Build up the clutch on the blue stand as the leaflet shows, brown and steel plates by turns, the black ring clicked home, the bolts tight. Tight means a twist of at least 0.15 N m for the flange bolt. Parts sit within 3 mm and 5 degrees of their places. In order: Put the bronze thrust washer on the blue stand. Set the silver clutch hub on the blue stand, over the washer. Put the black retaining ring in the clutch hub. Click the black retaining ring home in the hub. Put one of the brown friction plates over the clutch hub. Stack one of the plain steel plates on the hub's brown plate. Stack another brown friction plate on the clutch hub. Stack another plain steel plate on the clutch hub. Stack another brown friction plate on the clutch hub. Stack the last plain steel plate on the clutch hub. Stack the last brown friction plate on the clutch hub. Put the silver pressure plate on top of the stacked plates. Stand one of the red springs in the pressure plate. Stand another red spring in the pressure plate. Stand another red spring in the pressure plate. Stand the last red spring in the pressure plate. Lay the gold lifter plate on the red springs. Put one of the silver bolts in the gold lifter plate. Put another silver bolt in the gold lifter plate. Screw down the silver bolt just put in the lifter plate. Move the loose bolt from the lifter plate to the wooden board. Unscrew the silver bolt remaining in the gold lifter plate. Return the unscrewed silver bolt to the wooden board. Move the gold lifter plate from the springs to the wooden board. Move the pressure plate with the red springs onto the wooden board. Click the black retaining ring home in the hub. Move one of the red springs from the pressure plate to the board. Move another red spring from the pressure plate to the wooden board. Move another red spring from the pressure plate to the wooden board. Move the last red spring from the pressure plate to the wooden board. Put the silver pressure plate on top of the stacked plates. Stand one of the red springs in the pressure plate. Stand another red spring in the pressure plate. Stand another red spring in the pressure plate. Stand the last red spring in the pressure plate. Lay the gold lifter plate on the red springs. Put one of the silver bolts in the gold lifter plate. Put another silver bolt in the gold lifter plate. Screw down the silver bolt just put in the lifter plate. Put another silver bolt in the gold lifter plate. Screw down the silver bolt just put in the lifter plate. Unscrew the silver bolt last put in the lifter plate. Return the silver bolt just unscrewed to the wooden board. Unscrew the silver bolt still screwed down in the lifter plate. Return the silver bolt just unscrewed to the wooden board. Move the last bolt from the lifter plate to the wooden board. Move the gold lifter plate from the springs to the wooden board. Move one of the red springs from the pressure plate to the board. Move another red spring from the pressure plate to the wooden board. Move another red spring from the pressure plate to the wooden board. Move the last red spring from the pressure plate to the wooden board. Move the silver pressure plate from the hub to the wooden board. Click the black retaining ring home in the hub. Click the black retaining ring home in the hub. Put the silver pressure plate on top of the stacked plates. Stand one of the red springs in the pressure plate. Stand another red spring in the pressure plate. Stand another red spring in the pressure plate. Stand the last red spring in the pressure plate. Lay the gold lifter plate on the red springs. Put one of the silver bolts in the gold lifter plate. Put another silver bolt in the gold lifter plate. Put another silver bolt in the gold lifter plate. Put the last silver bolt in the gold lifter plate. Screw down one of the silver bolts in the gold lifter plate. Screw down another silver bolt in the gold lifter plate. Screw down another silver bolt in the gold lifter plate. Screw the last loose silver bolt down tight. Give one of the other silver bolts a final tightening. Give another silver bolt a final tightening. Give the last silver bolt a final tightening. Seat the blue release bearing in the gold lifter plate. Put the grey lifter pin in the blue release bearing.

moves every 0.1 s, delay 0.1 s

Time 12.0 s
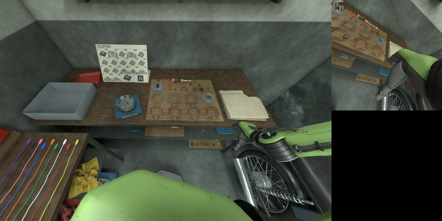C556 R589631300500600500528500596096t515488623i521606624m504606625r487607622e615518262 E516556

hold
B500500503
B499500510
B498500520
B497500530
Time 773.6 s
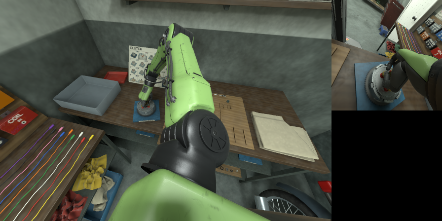C552 R473643373501600504442504418005t517533606i519562608m507544572r490540564e513540355 E434552

hold
hold
R500499500
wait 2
Rt501500500i500499499
Rt500505501i500495500
Rt500505500
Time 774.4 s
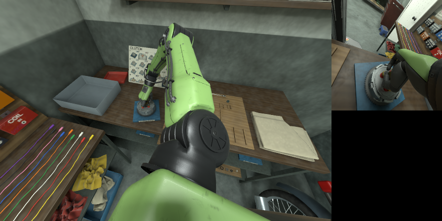C552 R473642373500600504442504418006t517532606i518562608m507543574r490540566e513540355 E434552

Rt500504500i500495500
Ri501495500
Rt500501500i500499499
Rt500498500i500498499
Rt501500498i501497497m500500499r500500498
Rt501503497i501494497m500500497r500500497
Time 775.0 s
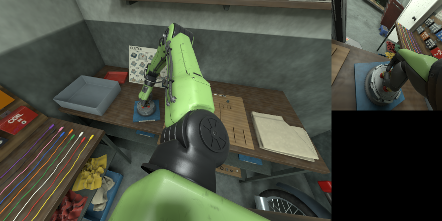C552 R473642373500600504442504418000t517535606i518557608m507543574r490540566e513540355 E434552

R500500500r500500497
Rt500504498i501493497m500500497r500500497
Rt500505498m500500497r500500497
Rm500500497r500500497
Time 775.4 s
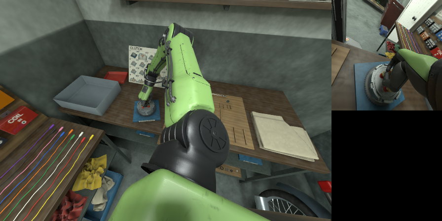C552 R473642373501600504442504418000t518535606i519556608m507543571r490540562e513540355 E434552

Rm500500497r500500497
Rm500500497r500501497
hold
Rm500500497r500501498
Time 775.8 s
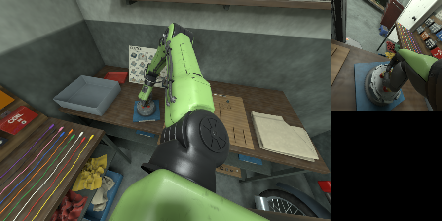C552 R473642373501600504442504418000t518535606i518556608m507543567r490541559e513540355 E434552

hold
hold
Rm500501498r500501499
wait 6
Ri501495498m500500501r500500501
Rt500500499i500502499m500500502
Rt500498500i500505500m500500503r500499502
Rt501497500r500499503
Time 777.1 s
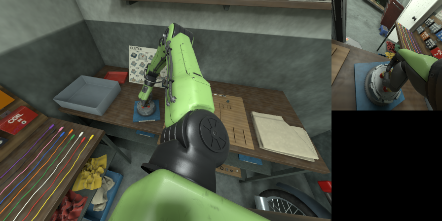C552 R473642373500600504442504418000t518536606i519557608m507544564r490542557e513540355 E434552

Rm500500502
Rm500500502r500500502
hold
Rt501502499i500497499m500500502r500500501
Rt500505499i500493499r500500501
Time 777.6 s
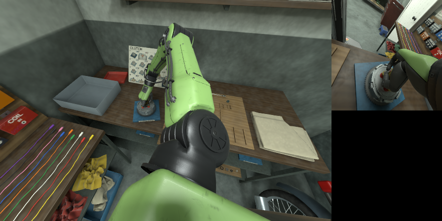C552 R473642373500600504442504418005t519533606i518561608m507544567r490541560e513540355 E434552

Rt500509498i501490498
Rt498508498i501491497r500500501
Rm500500501
Ri502492496
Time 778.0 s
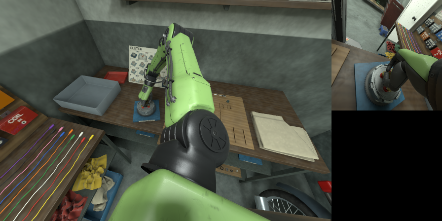C552 R473642373500600504442504418000t519536606i518557609m507544568r490541561e513540355 E434552

Rt498507496r500500501
Rt498508496
Ri502492496
Rt498509496i502491496
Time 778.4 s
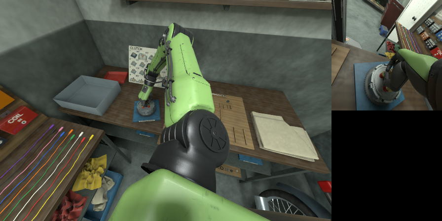C552 R473642373500600504442504418000t516537606i519556608m507544569r490541562e513540355 E434552

Ri502491496
Rt499509496
Rt496502499i502498499
Rt496500499i503500500
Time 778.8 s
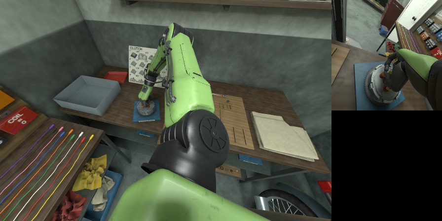C552 R473642373500600504442504418000t513537607i524555608m507544569r490541562e513540355 E434552

Rt495498499i503502500
Rt498497500i502503500m500500501
Rt503497500i498505500
Rt508497500i493505500
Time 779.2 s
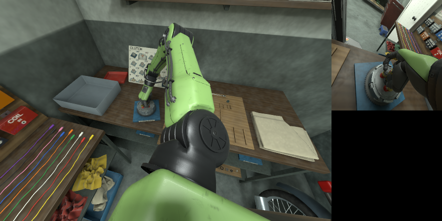C552 R473642373501600504442504418000t508536605i527556608m507544570r490541562e513540355 E434552

Rt510497500i491504500
Rt508499500i494500500
Rt504503499i497496499
Rt501507498i500491498
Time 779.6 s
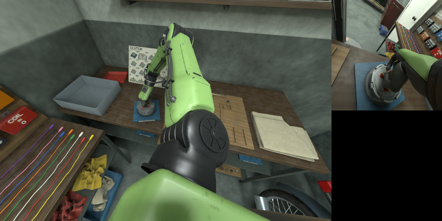C552 R473642373501600504442504418004t518533606i519561608m507544570r490541562e513540355 E434552

Rt500509497i501490497
Rt499507498
Rt498507497
Rt498508497i502492496
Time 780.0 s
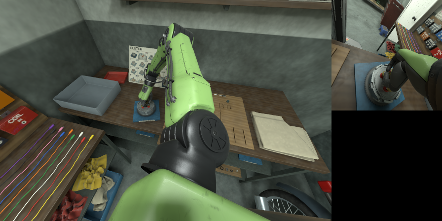C552 R473642373500600504442504418000t519535606i518557609m507544570r490541562e513540355 E434552

Rt498508496
Rt498509496i503491496
Rt498509496
Rt498510496i502491496
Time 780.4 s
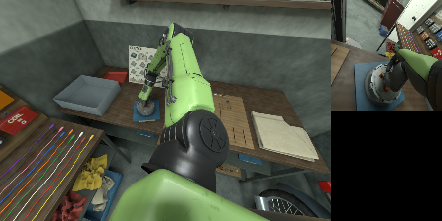C552 R473642373500600504442504418000t516536607i520557609m507544570r490541562e513540355 E434552

Ri500491496
hold
Rt496501499i502499499
Rt494499499i503502499
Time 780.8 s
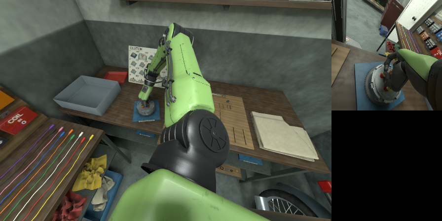C552 R473642373500600504442504418000t513537607i525555609m507544570r490541562e513540355 E434552

Rt495498499
Rt500497500i500504500
Rt506496500i495505500
Rt510497500i491504500
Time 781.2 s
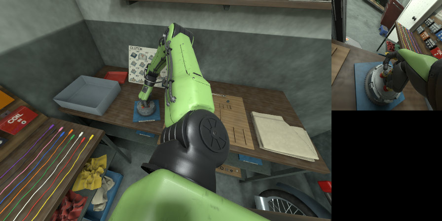C552 R473642373500600504442504418000t508536606i528557608m507544570r490541562e513540355 E434552

Rt509498500i492502500
Rt506501499i496498499
Rt502505498i499493498
Rt500508497i501490497
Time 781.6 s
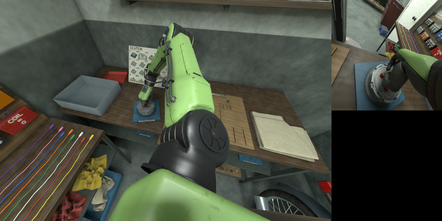C552 R473642373500600504442504418003t519534605i519560608m507544570r490541562e513540355 E434552

Rt498507498i501491498
hold
Rt499508497i502492497
Rt498508496i502492496
